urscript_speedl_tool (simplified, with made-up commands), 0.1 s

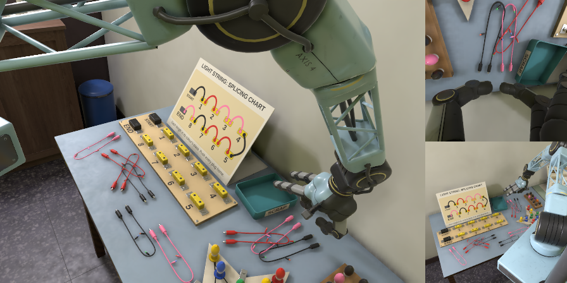R 329 643 532, 1 96 28, -55 -22 80, 12, tips 0 -19 158, 30 125 157, 0 17 160, -30 125 157. Base. Camera 751, 5 61 79, 100 -9 0

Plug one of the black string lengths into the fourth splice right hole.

speedl(in_tool([-0.004, -0.078, 0.124, -0.03, -0.03, 0.10]), a=5)
rq_move(234)
set_thumb([0.000, 0.000, 0.000])
set_index([0.000, 0.000, 0.000])
set_middle([0.000, 0.000, 0.000])
set_ring([0.000, 0.000, 0.000])
set_base([0.000, 0.000, 0.00])
